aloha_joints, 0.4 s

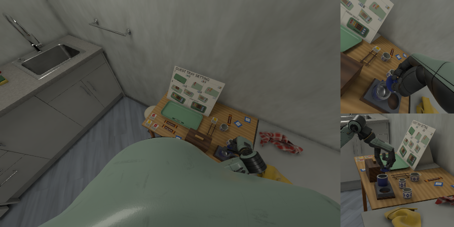R joints 85 2 123 22 -94 -31, 208 -430 141, 0 -1 -100, 69 -72 1, 6, tips 19 42 148, 31 67 150, 8 66 150, -13 51 69. Torso joints 673. Base. Camera 97 -12 858, 51 -10 -85, -18 -98 0
[1.488, 0.035, 2.154, 0.388, -1.640, -0.547, 0.05, 0.019, 0.042, 0.148, 0.031, 0.067, 0.150, 0.008, 0.066, 0.150, -0.013, 0.051, 0.069, 0.673, 0.000, 0.000, 0.000]

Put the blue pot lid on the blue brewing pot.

[1.509, -0.020, 2.159, 0.412, -1.621, -0.598, 0.00, 0.020, 0.047, 0.147, 0.030, 0.063, 0.148, 0.008, 0.064, 0.149, -0.013, 0.051, 0.069, 0.673, 0.000, 0.000, 0.001]
